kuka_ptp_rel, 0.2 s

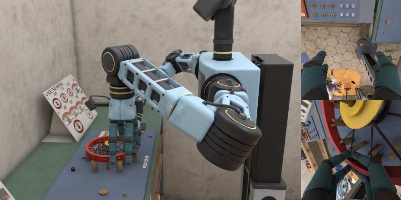R joints 86 67 -118 116 -67 32 -54, 394 -136 85, 6 66 -75, -17 -73 -66, 0, tips 19 -8 130, 19 7 130, -19 5 130, -19 -5 130. L joints 97 88 -69 127 -72 111 -47, 331 339 334, 0 0 -100, 0 -100 0, 112, tips 19 66 131, 19 -66 131, -19 -66 131, -19 66 131. Torso joints 754. Base. Camera 202 1058 683, 8 -95 -30, -100 -8 -2

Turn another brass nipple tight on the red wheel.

R: PTP_REL {A1 -1.66, A2 0.67, A3 1.10, A4 -0.48, A5 2.43, A6 -0.34, A7 -4.37}
L: PTP_REL {A1 -0.01, A2 -0.06, A3 -0.01, A4 -0.03, A5 -0.02, A6 0.00, A7 0.03}
